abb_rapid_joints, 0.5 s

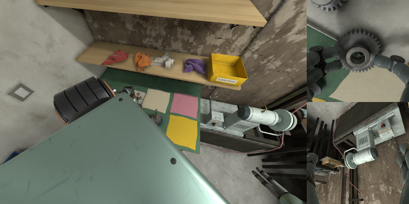R joints -27 76 141 32 -62 -32, 418 -327 1163, 57 1 -82, 0 100 1, 126, tips 0 -75 146, 12 74 147, -12 74 147. L joints 0 37 43 63 -56 -164, 324 538 809, 11 -19 -97, 54 83 -10, 46, tips 0 32 129, 12 -31 131, -12 -31 131. Torso joints 943. Base. Head 49 57. Camera 99 53 1691, 36 40 -84, 75 -66 0
T_ROB_R: MoveAbsJ [-27.1,76.1,140.9,31.7,-61.8,-31.5], vmax, fine, tool0;
T_ROB_R: g_MoveTo 126.1;
T_ROB_R: Set_thumb [0.0,-74.9,145.6];
T_ROB_R: Set_index [11.5,73.7,146.7];
T_ROB_R: Set_middle [-11.5,73.7,146.7];
T_ROB_L: MoveAbsJ [0.3,37.1,43.1,63.3,-56.0,-164.0], vmax, fine, tool0;
T_ROB_L: g_MoveTo 45.6;
T_ROB_L: Set_thumb [0.0,31.9,129.5];
T_ROB_L: Set_index [11.5,-30.7,130.8];
T_ROB_L: Set_middle [-11.5,-30.8,130.7];
Set_torso [942.8];
Set_base [0.0,0.0,0.0];
Set_head [48.6,57.3];

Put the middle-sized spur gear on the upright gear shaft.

T_ROB_R: MoveAbsJ [-26.7,75.0,140.9,31.9,-62.4,-32.6], vmax, fine, tool0;
T_ROB_R: Set_index [11.5,73.6,146.8];
T_ROB_R: Set_middle [-11.5,73.6,146.8];
T_ROB_L: MoveAbsJ [2.6,36.0,39.2,62.7,-55.1,-166.2], vmax, fine, tool0;
T_ROB_L: Set_thumb [0.0,31.5,129.9];
T_ROB_L: Set_index [11.5,-31.0,130.8];
T_ROB_L: Set_middle [-11.5,-31.3,130.6];
Set_base [0.1,0.0,0.0];
Set_head [48.5,57.3];
